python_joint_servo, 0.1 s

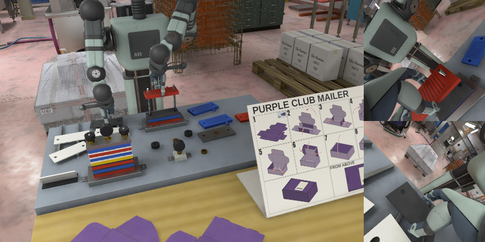R joints 129 -2 -6 110 -13 -56 -169, 347 -226 19, 0 0 -100, -99 12 0, 59, tips 13 3 104, 20 75 105, 5 75 105, -8 34 55. L joints 130 -9 27 76 -24 -87 -127, 420 1 156, 1 0 -100, 100 0 1, 53, tips 12 -5 105, 20 -70 106, 5 -71 105, -8 -36 47. Torso joints 668. Base. Camera 1526 -210 648, -84 22 -49, 28 96 -4
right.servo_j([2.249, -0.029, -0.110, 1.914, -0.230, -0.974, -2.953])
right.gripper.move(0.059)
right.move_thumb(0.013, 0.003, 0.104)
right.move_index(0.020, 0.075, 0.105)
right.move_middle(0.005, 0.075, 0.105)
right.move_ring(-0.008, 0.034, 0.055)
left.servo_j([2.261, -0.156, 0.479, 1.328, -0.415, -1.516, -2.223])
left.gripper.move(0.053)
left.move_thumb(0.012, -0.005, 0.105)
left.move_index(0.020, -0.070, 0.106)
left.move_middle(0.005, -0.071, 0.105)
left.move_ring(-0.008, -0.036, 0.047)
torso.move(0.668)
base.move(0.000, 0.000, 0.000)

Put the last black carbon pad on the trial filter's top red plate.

right.gripper.move(0.044)
right.move_thumb(0.013, 0.004, 0.104)
right.move_index(0.020, 0.074, 0.105)
right.move_middle(0.005, 0.074, 0.105)
left.servo_j([2.220, -0.192, 0.425, 1.337, -0.434, -1.450, -2.248])
left.gripper.move(0.038)
left.move_thumb(0.012, -0.015, 0.105)
left.move_index(0.020, -0.065, 0.105)
left.move_middle(0.005, -0.066, 0.104)
